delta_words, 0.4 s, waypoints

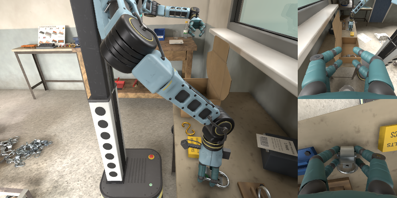R 174 507 381, -1 100 0, 30 0 95, 32, tips 18 -24 131, 19 24 132, -19 28 132, -19 -29 131. L 297 172 1144, -7 43 -90, -100 0 8, 25, tips 18 21 132, 19 -21 131, -19 -20 131, -19 21 131. Base. Camera 1327, -2 49 87, 100 4 0

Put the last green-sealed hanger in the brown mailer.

R right 0 close 22t500507500i500494500m500498499r500502499 L right 0 close 1t500500500i500500501m500500500r500500500 B500500500
